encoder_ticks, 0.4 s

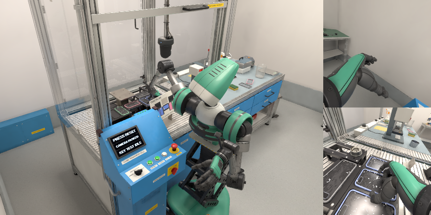R joints 22 133 -104 98 90 -36 169, -121 -757 81, -2 -45 -89, -100 3 1, 42, tips 15 8 118, 15 86 119, 6 44 74, -10 40 66, -22 40 59. L joints 27 16 15 144 20 -91 68, 498 262 317, 69 -52 -50, -67 -73 -16, 96, tips 15 12 123, 21 -106 124, 4 -106 125, -13 -107 122, -28 -104 102. Torso joints 219. Base. Camera 1105 687 1093, -59 -63 -51, -74 68 1
2294,3556,869,3165,3078,1637,3971,42,15,8,118,15,86,119,6,44,74,-10,40,66,-22,40,59,2355,2228,2219,3682,2279,1016,2818,96,15,12,123,21,-106,124,4,-106,125,-13,-107,122,-28,-104,102,219,0,0,2048

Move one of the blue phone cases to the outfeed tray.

2294,3542,865,3159,3071,1642,3983,40,15,9,116,15,83,115,7,44,74,-10,40,66,-22,40,59,2356,2228,2217,3683,2278,1016,2819,96,15,12,123,21,-106,124,4,-106,125,-13,-107,122,-28,-104,102,219,0,0,2048
